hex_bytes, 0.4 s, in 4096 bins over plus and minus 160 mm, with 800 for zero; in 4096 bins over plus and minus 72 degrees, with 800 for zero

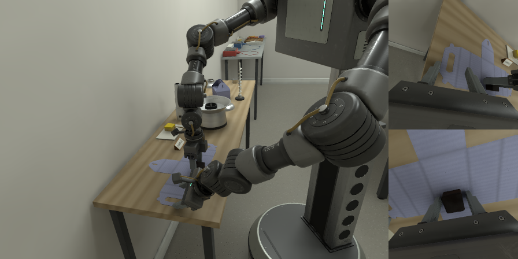R -38 558 783, 0 100 0, 32 0 95, 58. L -92 543 609, -58 66 48, 30 -37 88, 60. Base. Camera 576, -4 45 89, 100 9 0

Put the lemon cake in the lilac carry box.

8027FD78A80080080078E80080080080080080074B800800800
